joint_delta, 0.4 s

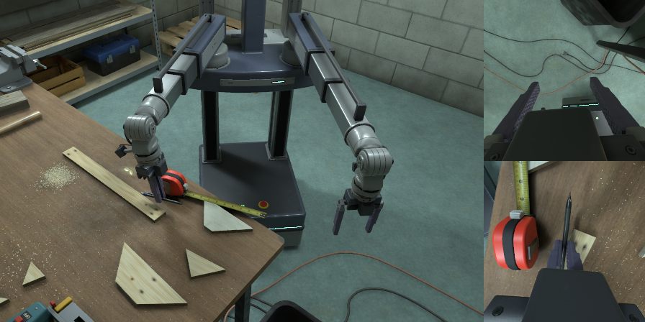R joints 19 96 109 6 -90 -80, 631 -345 50, 4 10 -99, 88 -48 -1, 7. L joints 0 155 188 0 -90 0, 793 170 49, 0 0 -100, 0 -100 0, 80. Torso joints 538. Camera 1429 -214 862, -75 10 -65, 11 99 2

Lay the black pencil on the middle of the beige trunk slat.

R581494494474493492497
